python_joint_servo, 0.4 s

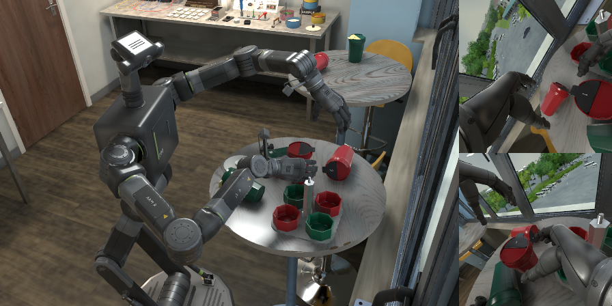R joints 73 39 -73 109 46 -42 106, 522 15 1155, 8 84 -53, 100 -9 0, 93, tips 15 -7 124, 21 101 125, 4 100 125, -13 101 122, -27 97 106. L joints 106 26 -85 72 80 -75 11, 613 120 1245, 9 21 -97, -85 53 4, 92, tips 15 7 124, 21 -101 125, 4 -100 125, -13 -100 122, -28 -100 105. Torso joints 391. Base. Camera 592 -1115 2014, -21 78 -59, 98 21 -6
right.servo_j([1.272, 0.682, -1.273, 1.909, 0.799, -0.739, 1.851])
right.gripper.move(0.093)
right.move_thumb(0.015, -0.007, 0.124)
right.move_index(0.021, 0.101, 0.125)
right.move_middle(0.004, 0.100, 0.125)
right.move_ring(-0.013, 0.101, 0.122)
right.move_little(-0.027, 0.097, 0.106)
left.servo_j([1.848, 0.453, -1.480, 1.249, 1.398, -1.302, 0.194])
left.gripper.move(0.092)
left.move_thumb(0.015, 0.007, 0.124)
left.move_index(0.021, -0.101, 0.125)
left.move_middle(0.004, -0.100, 0.125)
left.move_ring(-0.013, -0.100, 0.122)
left.move_little(-0.028, -0.100, 0.105)
torso.move(0.391)
base.move(0.000, 0.000, 0.000)

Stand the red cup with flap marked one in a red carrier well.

right.servo_j([1.269, 0.673, -1.274, 1.898, 0.801, -0.736, 1.850])
right.move_thumb(0.015, -0.008, 0.124)
right.move_little(-0.028, 0.100, 0.104)
left.servo_j([1.848, 0.451, -1.480, 1.247, 1.397, -1.303, 0.194])
left.move_index(0.021, -0.100, 0.125)
left.move_middle(0.004, -0.101, 0.125)
